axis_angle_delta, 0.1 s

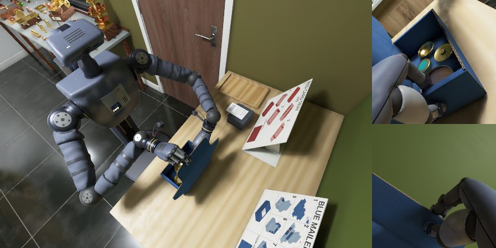R 574 -36 278, 83 10 -55, 54 7 84, 0, tips 15 39 124, 19 54 126, 6 53 124, -10 43 56, -22 42 51. L 510 106 49, 0 -16 -99, -1 99 -16, 4, tips 15 -32 124, 21 -51 126, 7 -51 123, -10 -43 56, -22 -42 51. Base. Camera 778 -205 969, -39 37 -84, 79 60 -9

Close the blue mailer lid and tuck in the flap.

right position: -1.3 -0.2 -1.2; rotation: 0.10 -1.00 0.00 9.3; thumb: 0.2 2.6 -1.1; index: 0.0 -1.8 -0.8; middle: -0.1 -1.0 -0.5; ring: 0.0 0.0 0.0; little: 0.0 0.0 0.0
left position: 0.0 -0.1 -0.1; rotation: -0.91 0.13 -0.39 0.6; gripper: 0.0; thumb: 0.5 -3.0 -1.3; index: -0.1 1.5 -0.7; middle: -0.1 0.7 -0.4; ring: 0.0 0.0 0.0; little: 0.1 0.0 0.1
base: 0.0 0.0 0.0
